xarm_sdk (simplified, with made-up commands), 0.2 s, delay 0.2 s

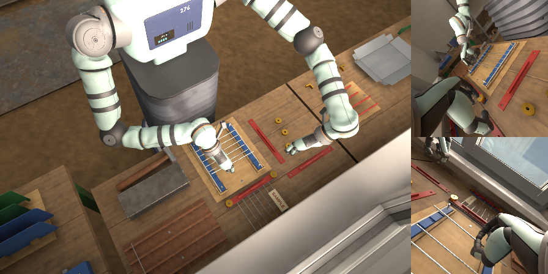R 467 -21 50, 1 22 -98, 100 0 0, 0, tips 15 33 90, 16 43 91, 6 37 53. L 558 205 97, 0 0 -100, 21 98 0, 19, tips 14 -17 91, 14 -61 92, 5 -36 62. Base. Camera 709 -263 1001, -37 22 -90, 52 85 0
right.set_servo_cartesian([467.4, -20.6, 50.1, 179.7, -12.8, 89.9])
right.set_gripper_position(0)
right.move_thumb(15.0, 32.9, 90.0)
right.move_index(16.0, 43.2, 91.4)
right.move_middle(5.8, 37.4, 52.8)
left.set_servo_cartesian([558.1, 204.5, 97.4, -179.9, -0.2, 168.0])
left.set_gripper_position(201)
left.move_thumb(13.9, -17.1, 90.6)
left.move_index(13.7, -61.3, 91.6)
left.move_middle(5.2, -36.3, 61.9)
base.move(0.0, 0.0, 0.0)

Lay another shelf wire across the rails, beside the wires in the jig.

right.set_servo_cartesian([467.3, -20.9, 22.1, 179.7, -13.0, 89.8])
right.move_thumb(15.0, 39.9, 86.0)
right.move_index(18.0, 35.1, 86.4)
right.move_middle(5.8, 38.4, 51.8)
left.set_servo_cartesian([558.0, 204.4, 97.5, -179.9, -0.2, 168.0])
left.set_gripper_position(200)
left.move_thumb(13.9, -16.4, 90.6)
left.move_index(13.7, -61.4, 91.6)
left.move_middle(5.2, -36.3, 62.0)
